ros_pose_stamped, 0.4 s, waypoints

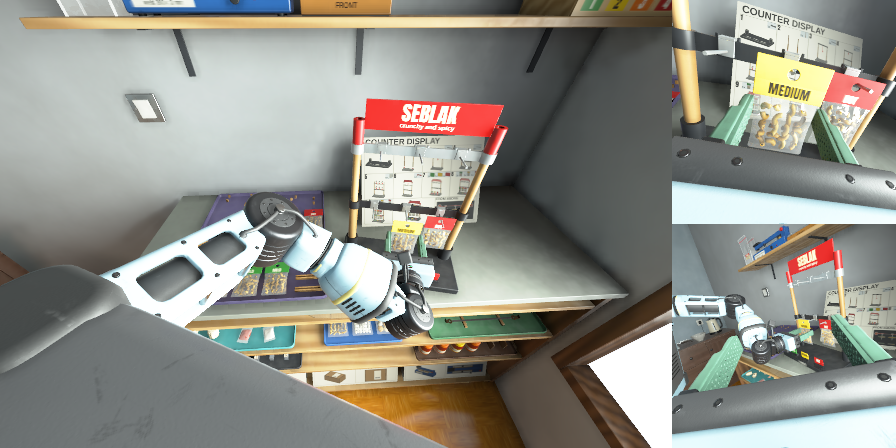R 362 -366 293, 40 90 18, 91 -40 -1, 101. L 573 19 148, 98 19 1, 19 -98 -1, 67. Base. Head 21 42. Camera 111 30 585, 69 26 -67, 35 -94 0
right_pose: {position: {x: 0.3617, y: -0.3658, z: 0.2935}, orientation: {x: -0.536, y: -0.347, z: -0.644, w: 0.422}}
right_gripper: {position: 0.1010}
left_pose: {position: {x: 0.5729, y: 0.0189, z: 0.1476}, orientation: {x: -0.700, y: -0.064, z: -0.708, w: 0.069}}
left_gripper: {position: 0.0670}
base: {forward: 0.0000, left: 0.0000, turn_left: 0.000}
head: {pan: 0.362, tilt: 0.734}

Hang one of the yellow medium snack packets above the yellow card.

left_pose: {position: {x: 0.5828, y: 0.0218, z: 0.1453}, orientation: {x: -0.697, y: -0.057, z: -0.712, w: 0.065}}
left_gripper: {position: 0.0571}
base: {forward: -0.0001, left: 0.0001, turn_left: 0.000}
